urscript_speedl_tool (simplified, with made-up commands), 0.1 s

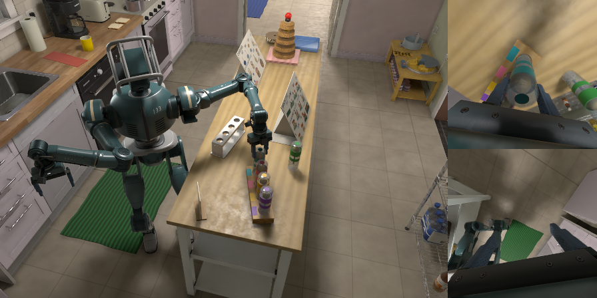R -682 1043 914, -1 100 0, -90 -1 -43, 110. L 174 1129 1209, 6 99 -14, 91 0 42, 55. Base. Camera 1297, 0 67 74, 100 0 0

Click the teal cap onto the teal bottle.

right: speedl(in_tool([0.000, 0.000, 0.000, 0.00, 0.00, 0.00]), a=5)
right: rq_move(0)
left: speedl(in_tool([0.003, 0.001, 0.024, 0.00, 0.00, 0.00]), a=5)
left: rq_move(150)
set_base([0.000, 0.000, 0.00])
